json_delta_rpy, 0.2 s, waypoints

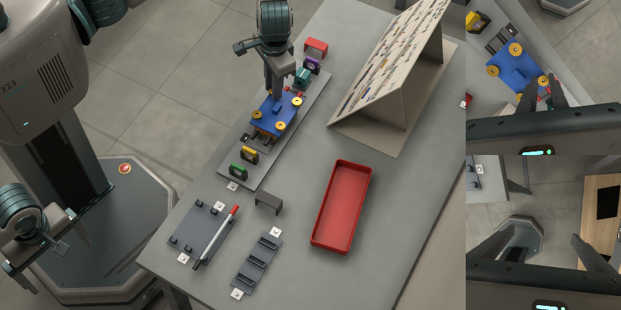R 436 -221 1024, 0 0 -100, 0 -100 0, 128. L 430 444 952, 0 0 -100, -95 32 0, 24. Base. Camera 1054 -259 2198, -39 34 -86, 72 69 -5

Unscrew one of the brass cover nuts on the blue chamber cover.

{"right": {"position": {"x": 0.2, "y": -0.1, "z": -0.1}}, "left": {"position": {"x": 0.0, "y": 0.2, "z": -0.2}, "rotation": {"roll": 0.0, "pitch": 0.1, "yaw": 19.0}, "grip": 0.10}, "base": {"forward": -0.1, "left": 0.1, "turn_left": 0.0}}
